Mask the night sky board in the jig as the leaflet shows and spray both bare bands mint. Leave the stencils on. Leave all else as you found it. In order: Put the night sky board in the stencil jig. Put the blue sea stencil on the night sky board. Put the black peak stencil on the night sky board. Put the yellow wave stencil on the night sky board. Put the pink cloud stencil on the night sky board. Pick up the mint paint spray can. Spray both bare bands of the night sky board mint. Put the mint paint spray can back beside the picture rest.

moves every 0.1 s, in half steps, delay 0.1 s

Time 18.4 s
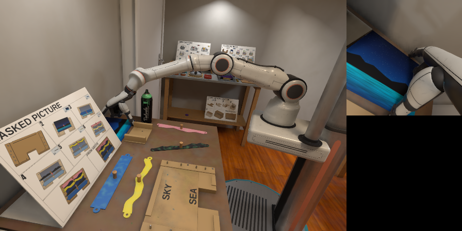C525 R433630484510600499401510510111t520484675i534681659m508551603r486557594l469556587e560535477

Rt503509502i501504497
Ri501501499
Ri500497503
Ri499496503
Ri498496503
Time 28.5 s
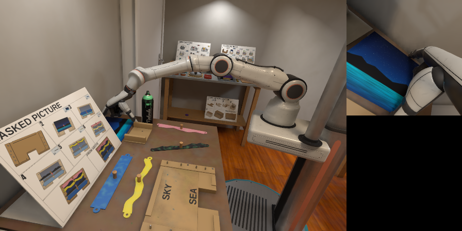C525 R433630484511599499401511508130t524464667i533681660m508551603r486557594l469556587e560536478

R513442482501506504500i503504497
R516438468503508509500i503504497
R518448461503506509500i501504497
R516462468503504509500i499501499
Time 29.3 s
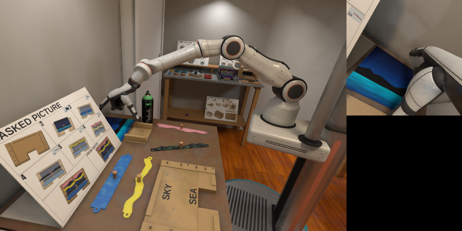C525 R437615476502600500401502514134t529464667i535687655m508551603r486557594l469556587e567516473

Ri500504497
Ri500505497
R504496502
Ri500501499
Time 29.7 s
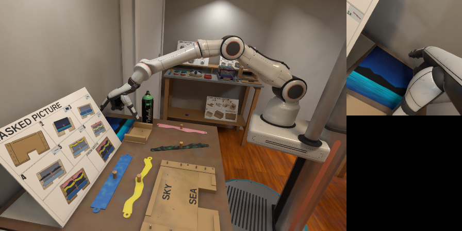C525 R437615476503600500401503514133t529464667i535685657m508551603r486557594l469556587e567516473

Ri500499500
Ri500499501
hold
hold
Rt499498498i500500499m500501501
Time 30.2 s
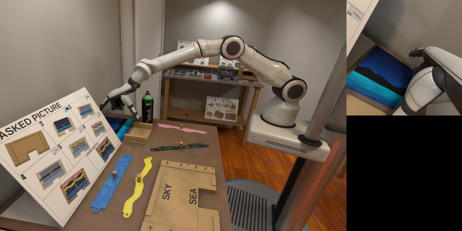C525 R437615476503600500401503514133t529463667i534685657m508551603r486557594l469556587e567516473

Rt496494496i499504496m500510523r500500504l500500502
Rt498490492i497500496m499545552r496519543l500503526
Rt496488488i496494497m498597552r493569564l495538558
Rt495490488i497500494m498617520r494613544l488597546
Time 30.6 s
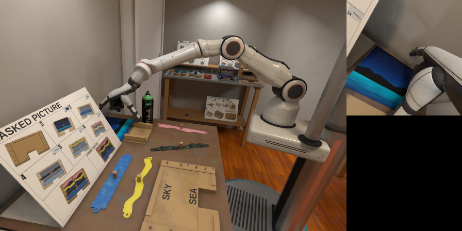C525 R437615476503600500401503514136t526457663i533686655m507563631r486558607l469555595e567516473

Ri499505492m499585494r498600509l486617498
Rt498498495i500504494r503554488l489580472
Rt497499497i500500498m500513493r503518492l498531474
Rt500500499i500496503m500503500r502509496l502505495
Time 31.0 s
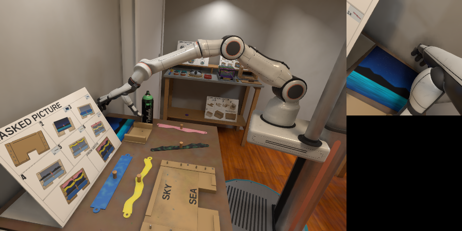C525 R437615476503600500401503514136t522448651i530686647m505680651r481674650l455672625e567516473

Rt500506504i500492509m500495507r500499505l505494507
Rt501510509i500487512m500488512r500491510l504492510
Rt500512511i500487512m500487512r500488511l503491510
Rt500511509i500489509m500489509r500495505l501496505
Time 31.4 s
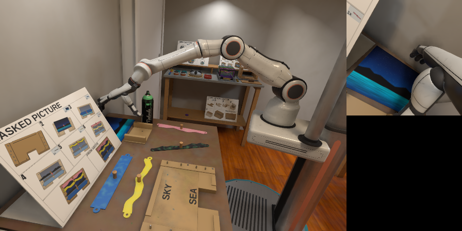C525 R437615476503600500401503514136t521453653i530677656m505678657r482677653l458672625e567516473

Rt500505504i500496504m500495504r500496504l501495505
Rt500502502i500497503m500497503r500497503
hold
Rt500501500m500499501
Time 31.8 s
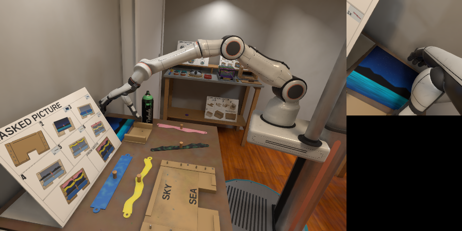C525 R437615476503600500401503514136t521462662i530668664m506668665r482669660l460665632e567516473

Rt500502500
Rt500503501
Rt500501501i500498501m500499500
Rt501502501i500499500m501500500
R500500508m500501500
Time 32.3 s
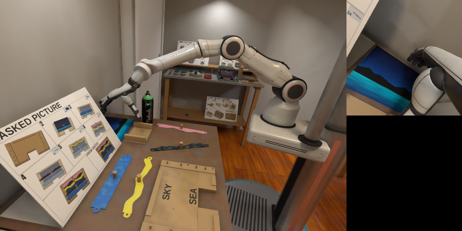C525 R437615476503600500401503514136t521465664i530666666m506666666r483668661l460664633e567516473

R495506515500498500500t500501500i500501499m500501500
R491510522i500501500
R491508522
R491508522500500503500
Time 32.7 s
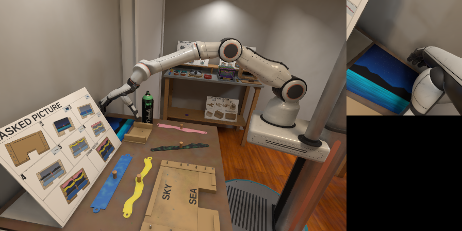C525 R435617480503600500401503513136t521467664i530666665m506667666r483667661l460664633e566519474

R492508524
R492508524
R492508521500498503500
R494506514
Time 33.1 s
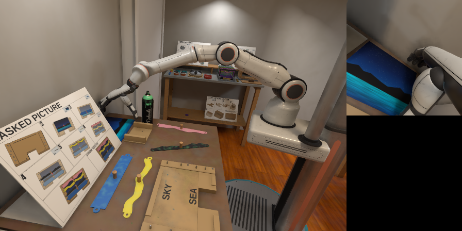C525 R433620485502600500401502512136t521467664i530666665m506667666r482667661l460664633e564523476

R498500507
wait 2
Rt501501500
Rt528518507i501507496m500504499r500501500
Rt570556503i503515492m500519497r498509497l498501499
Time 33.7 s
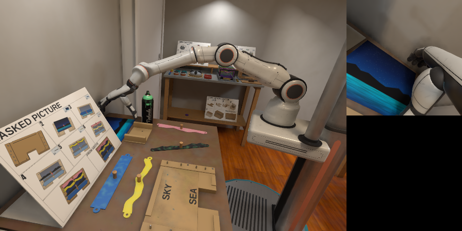C525 R432620486501600500401501512136t522467664i530666665m506666667r482667661l460664633e563524477

Rt587598482i506524484m500532493r496522490l494503498
Rt560627453i506527479m500540486r494527485l488507492
Rt498624438m499536483r495523485l486510489
Rt467583456m499528483r495517488l490507492
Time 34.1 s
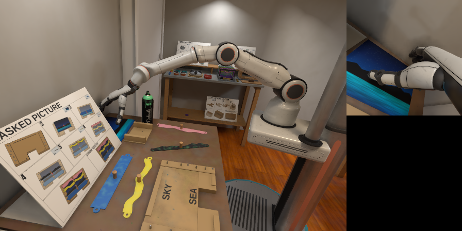C525 R434621485501600500401501512099t617563648i534683656m507683669r480683656l454665632e564523477

Rt469536483i503513489m499525482r496511492l494505494
Rt489502504i497493506m499509493r496507495l498501499
Rt492481515i492455526m498452510r498478510l500486511
Rt482461519i490407529m500391483r503407507l509434524
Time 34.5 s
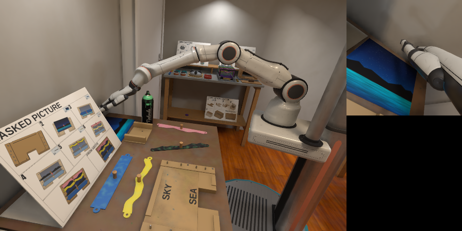C525 R435621485501600500401501513024t587643607i534687654m506688670r479687655l444672625e564522477

Rt465445511i493393515m502385444r506377457l520393492
Rt455441494i498427499m504430429r507405429l521407452
Rt467459491i501471495r504466436l525458439
Rt480478492i500497499
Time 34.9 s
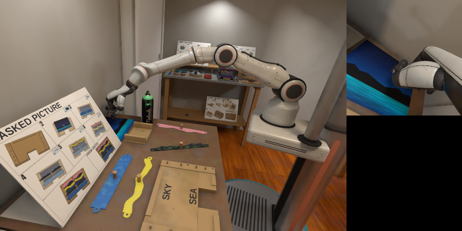C525 R432621486502600500401502512000t551586623i524577679m508565622r485560621l461562621e563525477

Rt493496496i499500500m500499497l500499491
R502500496t496497497i500496499m500500498l501500497
R499498479493496501500l500500498
R495496460489492503500l500500498
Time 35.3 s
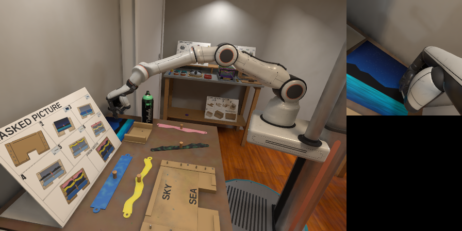C525 R432620486501600500401501512000t532565615i524572678m509562607r486557594l468555587e563525477

R492496445487490504500
R489498433484490504500i500499500
R489500430483488505500
R489502433481488507500
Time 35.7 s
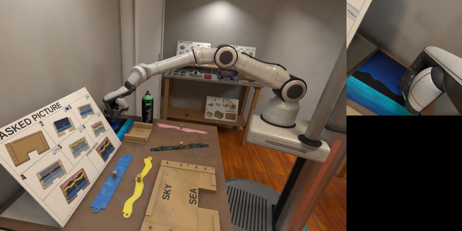C525 R429620473500600491400500505000t530563614i524568677m509562606r486557594l468555585e562527475

R490502435481488507500
R490502437481490507500
R492506439481490507500
R492506445481490507500
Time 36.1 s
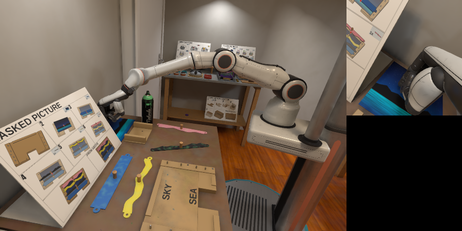C525 R427621458497598478400496496000t530563614i524568677m509562606r486557594l468555585e561531473

R494506453483492505500
R497504465487494504500
R499502482
R502498496496500501500
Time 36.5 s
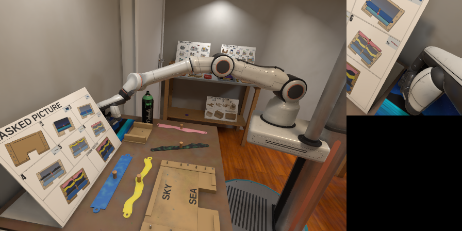C525 R425623446496595468401493490000t530563614i524568677m509562606r486557594l468555585e559536472

hold
hold
R497508489499500501500
R494516479500500503500
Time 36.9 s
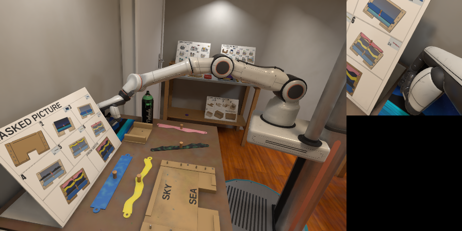C525 R425623446496594466401492490000t530563614i524568677m509562606r486557594l468555585e559537472

R496524482
R497518491
R501510499
Ri500499500
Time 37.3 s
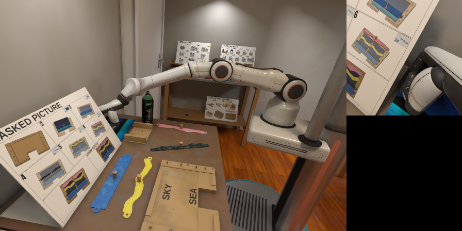C525 R423627442495594466401491490000t530563614i525567676m509562606r486557594l468555585e558542471

hold
Ri500502501
hold
hold
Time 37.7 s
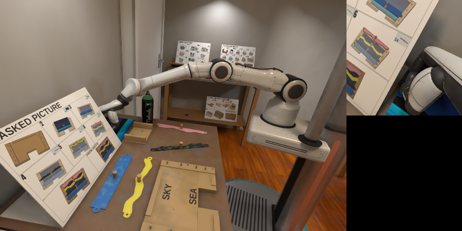C525 R423627442494594466401491490000t530563614i525566676m509562606r486557594l468555585e558542471

R503504500i499503501
Ri499502501
R504504502i499503501
R507504513504502499500i499504501
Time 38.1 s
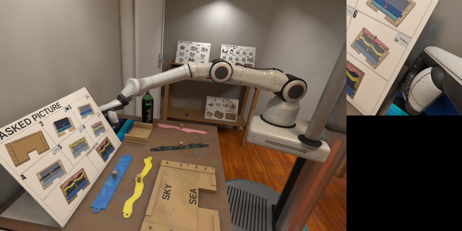C525 R423627442494594466401491490000t530563614i525566676m509562606r486557594l468555585e558542471

R509504524509506497500
R509502533513508496500
R510502534513506496500i499505502
R510502534513506496500i499506502
